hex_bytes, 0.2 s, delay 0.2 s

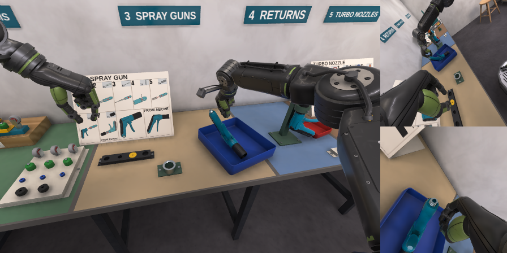R 157 372 595, 36 93 -9, -22 17 96, 0, tips 16 47 118, 22 57 122, 6 54 120, -10 43 56, -22 42 51. L -268 231 362, -1 100 2, -94 0 -35, 7, tips 15 -31 125, 15 -62 126, 6 -44 74, -10 -40 66, -21 -39 59. Base. Head -11 35. Camera 1285, 0 58 81, 100 0 0

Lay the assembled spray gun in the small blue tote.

7FC8038078087FA7FAE6A7D26A28A882C8E585E80E89D85F8047EE84B8087E7846800800800800800800ED0800800800800800800800800800800800800800800800800800800800800
